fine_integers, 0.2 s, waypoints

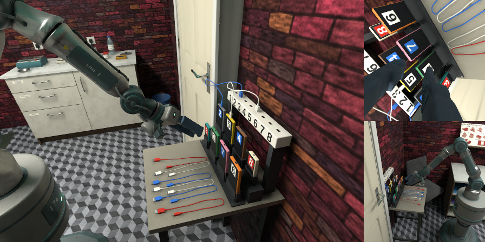R 706 -5 934, 75 1 -66, -42 77 -47, 35. Base. Camera 559 -602 1360, 15 84 -52, 97 -22 -6
70614,-478,93368,-7820,21779,-3402,3511,0,0,0

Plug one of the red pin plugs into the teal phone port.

67197,897,89425,-12384,23283,-3543,3511,1,8,2
